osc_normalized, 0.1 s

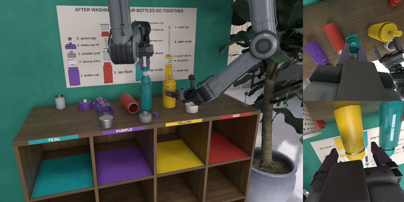R 372 -108 1004, 97 20 -14, -20 98 0, 94. L 435 47 1139, 23 -12 -97, -45 -89 0, 24. Base. Camera -744 362 1354, 91 -27 -32, -29 -96 0

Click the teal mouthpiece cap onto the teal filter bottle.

[0.000, 0.000, 0.000, 0.000, 0.000, 0.000, -1.00, -0.001, -0.006, -0.019, 0.000, 0.000, 0.000, 1.00, 0.000, 0.000, 0.000]
